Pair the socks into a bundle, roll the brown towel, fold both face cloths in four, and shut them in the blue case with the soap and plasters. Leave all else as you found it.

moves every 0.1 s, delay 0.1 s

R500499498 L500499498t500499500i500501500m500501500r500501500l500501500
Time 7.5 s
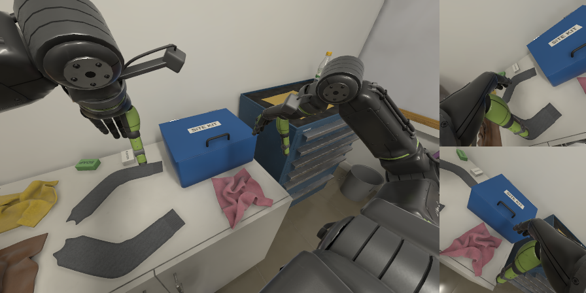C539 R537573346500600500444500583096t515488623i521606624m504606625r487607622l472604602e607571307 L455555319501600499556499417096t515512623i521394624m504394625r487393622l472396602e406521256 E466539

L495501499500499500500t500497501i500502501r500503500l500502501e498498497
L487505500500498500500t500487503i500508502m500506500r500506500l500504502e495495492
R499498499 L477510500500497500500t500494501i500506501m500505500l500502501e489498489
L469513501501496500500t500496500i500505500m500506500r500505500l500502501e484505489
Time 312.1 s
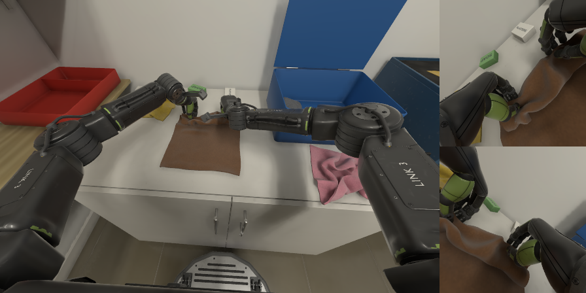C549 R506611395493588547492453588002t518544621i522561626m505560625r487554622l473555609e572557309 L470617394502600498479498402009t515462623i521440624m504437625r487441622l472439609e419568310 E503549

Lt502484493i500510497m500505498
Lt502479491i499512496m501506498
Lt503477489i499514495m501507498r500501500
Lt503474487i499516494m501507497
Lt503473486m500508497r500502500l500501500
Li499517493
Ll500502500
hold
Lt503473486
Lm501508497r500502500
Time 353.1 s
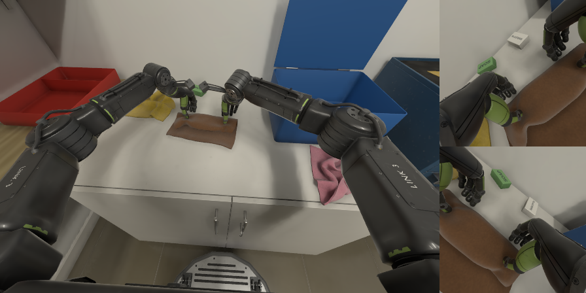C549 R506610386489599494501506600036t515521624i521572625m504573625r487573621l473576609e566560310 L468612394508599492464495407036t515478625i521427625m504427625r487428622l472426610e417565310 E503549

R500507500498500500500 L501506499t500502500l500497500
L501504499
R501501499 L500503499t500501500
Ri500501500
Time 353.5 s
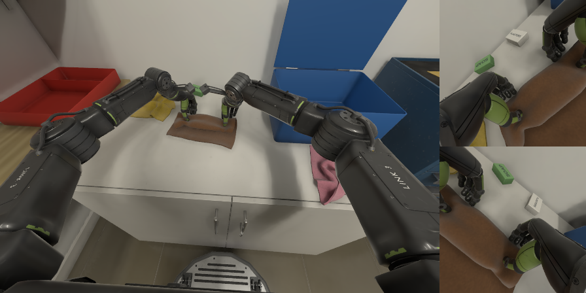C549 R506614387489599491501509600036t515521624i521572625m504572625r487573621l473576609e564562310 L468615395508599491464495407036t515479624i521428625m504428625r487427622l472425609e418567310 E503549

hold
Rt500499500
R501501499
R500502499
L500503498
R500502499
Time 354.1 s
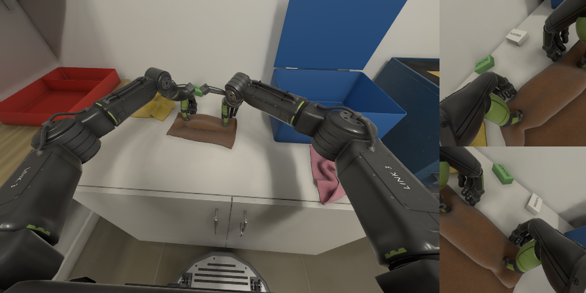C549 R506614387489599491501509600036t515521624i521572625m504572625r487573621l473576609e564562310 L468615395508599491464495407036t515479624i521428625m504428625r487427622l472425609e418567310 E503549

R501502499 Lt500501501
Rt500500501
R500502498
Rr500496500l499496500 Lt499500500i500499500r500503500l501504500
Rt501509498i500495499m500497499r500493500l499493500 Lt500492499i500503500m500502500r500505500l501506500
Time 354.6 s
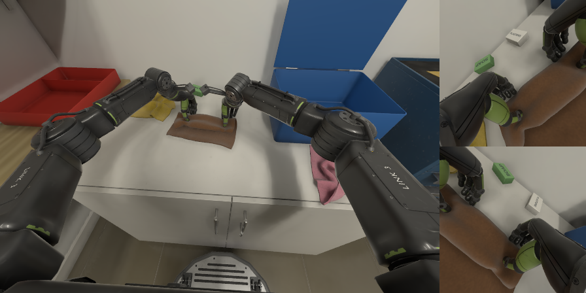C549 R506614387489599491501509600036t515522625i521573625m504572625r487573621l473576609e564562310 L468615395508599491464495407036t515479625i521428625m504428625r487427622l472425609e418567310 E503549

R501502499t502517496i499491498m500495499l500494500 Lt501484496i500507499m500504499
R501503499t502519495i499490498m500494499 Lt502480495i500510498m500505499r500503500l500503500
Rt501513497r500498500l500498500 Lt501486496m500504499r500503500l500502500
R501502500t500506499i500496500r500498500l500497500 Lt500496500i500502500r500503500l500503500
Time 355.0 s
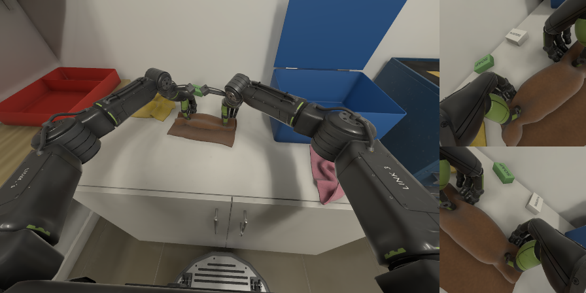C549 R506614387489599491501509600021t516531623i521567624m504568624r487567621l473569609e564562311 L468615395508599491464495407018t516466622i521434624m504431624r487432622l473430609e418567311 E503549

Rt500503499i500498500m500499500r500497500l500497500 L501501499t499503502m500501501r500503500l500503500
R501502499t500501500i500499500 L501502499t499505502i500499501r500503500l500503500
Rt500500501i500499500r500498500l500498500 Lt499505502r500503500l500503500
Rt500499501i500500501m500500501 L500502498t499505502m500501500r500503500
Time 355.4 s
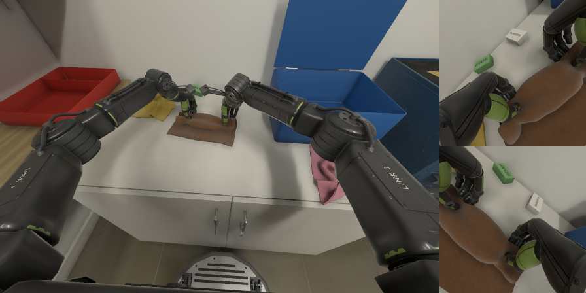C549 R506614387489599491501509600021t516530623i521566625m504567624r487564621l473566609e564562310 L468616395508599491464495407014t516463622i521435624m504433625r487435622l473434609e418567310 E503549

Rt500498501 L500502498l500502500
R501503498i500499500r500499500l500499500 Lt500505501m500501500
Rm500499500r500498500
Rr500500501l500501500 L500503498t500505501i500499500r500499500l500499500
Rr500501500 Lt499505501i500500501r500498500l500497500
Rt500502500i500497500r500499500l500499500 Lt499506502r500496500l500496500
Rt500507499i500495499m500498499l500499500 Ll500496500
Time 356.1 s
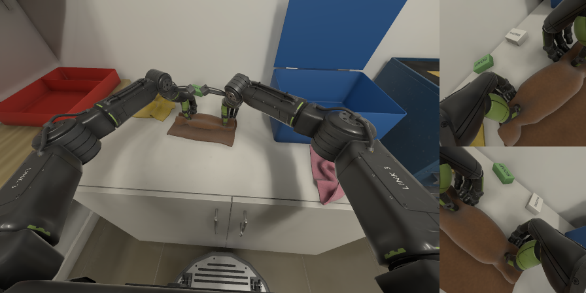C549 R506614387488599491501509600023t516530624i521568625m504567625r487563622l473565609e564562310 L468616395508599492464495407017t516466623i521434625m504434625r487437622l473435609e418568310 E503549

Rt500509498i500493498m500497499 Lt499507502l500498500
Rt500511497i500492498m500496499l500499500 Lt499505501i500501499r500503500l500503500
R501503499t501518494i500489497m500494498 Lt500499500i500504499m500501500r500506500l500506500
Rt502519493r500499500 Lt501493498i500506498m500502499
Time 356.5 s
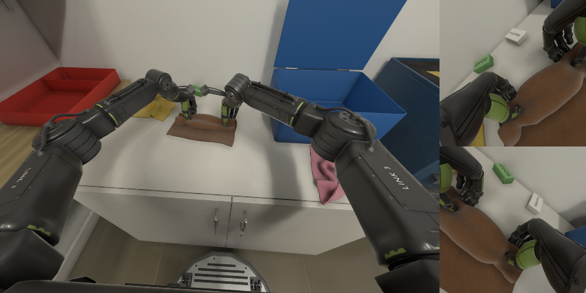C549 R506614387488599491501509600019t516531623i521565625m504566625r487562622l473564609e564562311 L468616395508599491464495407018t515467623i521435625m504434625r487435622l472433609e418567310 E503549

Rt501518494m500495499 L500504499t501488497i500508498m500503499
Rt502520493i499489497m500495499r500498500l500499500 L500503499t501486496i500508498m500504499
Rt503525489i499486495m500493498 Lt502479491i499511496m500506498
Rt503527488i499484495m500492498l500499500 Lt502477490i499513496m500507498r500502499l500501500
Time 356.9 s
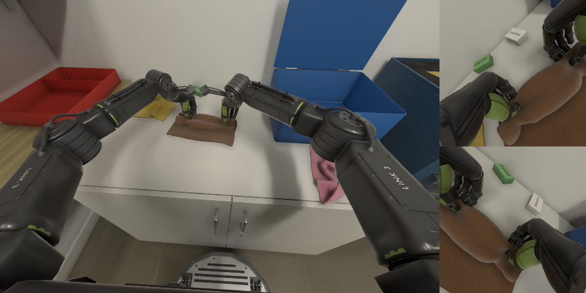C549 R506614387489599492501509600014t516535623i521563625m504564624r487562622l473563609e564562311 L468616395508599491464495407009t516462622i521440624m504437624r487439622l472438609e419568311 E503549

Rt503528487i499483494r500498499l500499500 L500503499t502478489i499514495m501507498l500502500
Rm500492497 Lt503478489i500515495r500502500
Rt503528487i499483494m500492497r500497500l500498500 Lt503477488i500516494m501507498r500503500l500502500
R502503499t503528487i500482494 Lt503476488l500502500
Rm501491498 Li499517494m500507498r500503500l500502500
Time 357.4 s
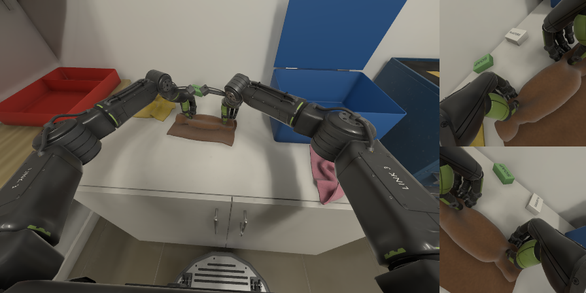C549 R505614387488599492501509600010t516537623i520562625m504562624r487560622l473561609e564562311 L468616395508599492464495407002t517458621i521441624m505440624r487442622l472440609e419568311 E503549

Rt503529486i500482493r500498499l500499500 Lm500508497l500502500
R501503499i499482493r500497499l500499500 Lt502475487i499518493r500502500l500502500
Rt503530486i499481493m500491497l500498500 Lm500508497r500502500
L500503498
Ri498481493 Ll500501500
Rt502531485m500490496r501497500 Lt502474487i498518493m500509497r501502499
Rl499499500
Ri499480492
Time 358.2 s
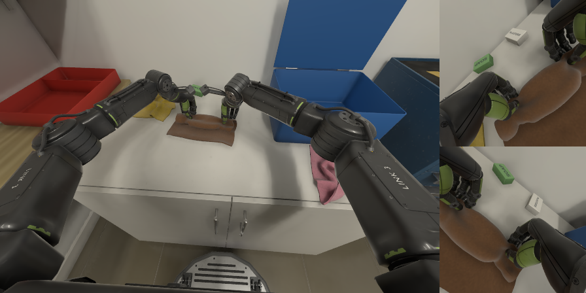C549 R506614387489599492501509600009t516537623i521562625m504561625r487558622l473558609e564562311 L468616395508599492464495407001t517457622i522442625m504441624r487445622l472444609e418568310 E503549

R502503499 Lt503473486i497519492m501510496r500502500l500501500
Rr500498499
R502502499502500499500 L500502499501500500500t503473486r500502500
R502500499505501499500 L500500499503500500500i501520492
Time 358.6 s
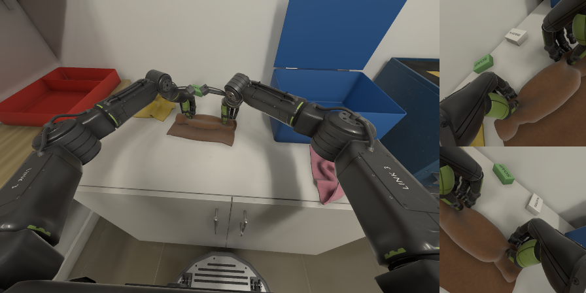C549 R505614387489599492501508600009t516537623i520562625m503561625r488557622l472557609e564562311 L468616395508599492464495407000t516457622i519442625m504441625r488446622l472445609e418568310 E503549

R501498499508501499500 L499498500505499499500
R501497499511500498500 L500495500507500499500l500501500
R501496499513500497500m501490496 L500493499510500498500r500501500
R501494498513500498500 L500492498512500498500
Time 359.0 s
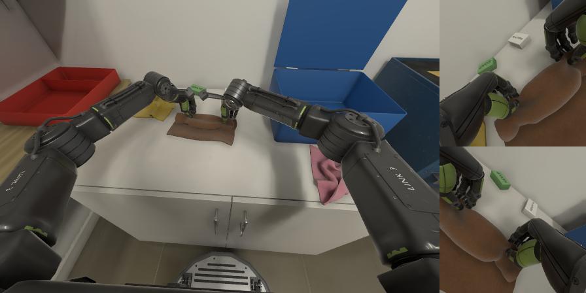C549 R506613388491599505501495600008t516538623i520562626m503561625r487557622l472557609e568562310 L468615395510600501464504407000t517457622i523442626m504442625r488447622l472446609e415568309 E503549

R501492498513500498500 L499492498513500497500
R501492498514500498500m501489496 L500492499514500497500
R501493498514500498500i500478492 L500493498514500497500
R500493497513500498500r500497499l500499500e505501499 L501492497514500497500
